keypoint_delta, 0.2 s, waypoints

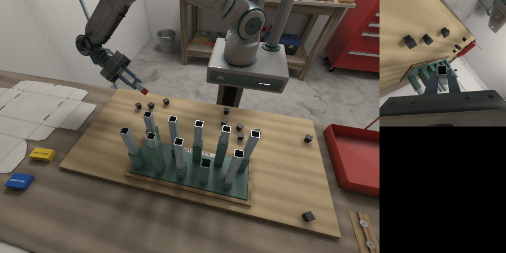R -208 421 556, 77 42 -47, 63 -53 57, 19. Base. Camera 559, -1 77 63, 100 1 0

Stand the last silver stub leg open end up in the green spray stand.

R563449462492444461460448423 B500500500
